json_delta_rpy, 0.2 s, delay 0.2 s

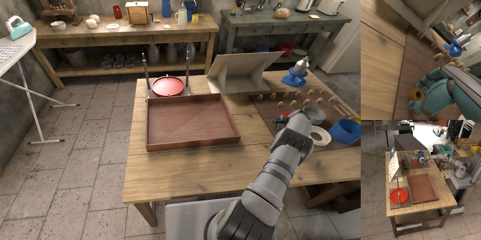R 532 -439 27, 0 0 -100, 88 -48 0, 24, tips 13 22 104, 18 58 105, 3 59 105. Base. Head -6 49. Camera 18 150 741, 66 -7 -75, -10 -99 0

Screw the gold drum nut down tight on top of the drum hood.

{"arm": {"position": {"x": -0.1, "y": -0.2, "z": 4.7}, "grip": 0.07, "thumb": {"thumb_x": -1.0, "thumb_y": -2.2, "thumb_z": 1.6}, "index": {"index_x": 0.5, "index_y": -0.1, "index_z": 1.0}, "middle": {"middle_x": 0.2, "middle_y": -2.5, "middle_z": 0.3}}}
